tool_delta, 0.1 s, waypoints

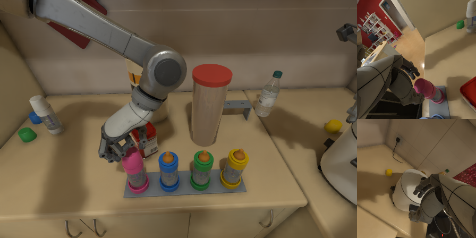R 431 263 300, 0 100 0, 100 0 10, 49, tips 13 18 134, 26 84 135, 7 84 135, -11 44 71. L -130 357 277, 0 100 0, 87 0 50, 50, tips 13 -16 134, 26 -82 135, 7 -82 135, -11 -47 60. Base. Head 10 42. Camera 546, 0 67 74, 100 0 0

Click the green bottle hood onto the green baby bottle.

R500500500500500500499t500500500i500500500r500500500 L505491470500500500516t499507500i500490500m500490500r500502505 B500500500 E497500
